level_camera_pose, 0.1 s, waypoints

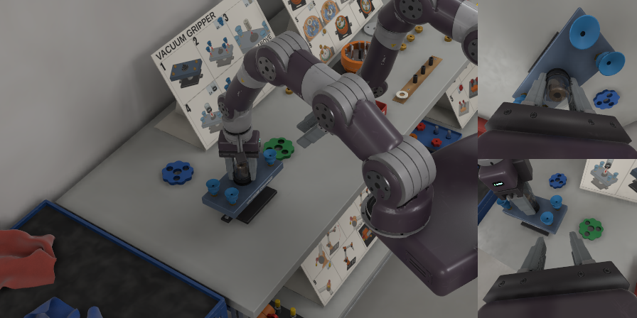R 61 1278 1464, -71 70 4, 6 0 100, 47. L -95 1335 1399, 0 100 1, -99 0 11, 43. Base. Camera 1432, -5 68 73, 100 8 0
R515820616429570504506500600047 L476834600500600501401500511043 B500500500

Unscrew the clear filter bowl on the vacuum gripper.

R515819616429570504506500600047 L476834600500600500417500445033
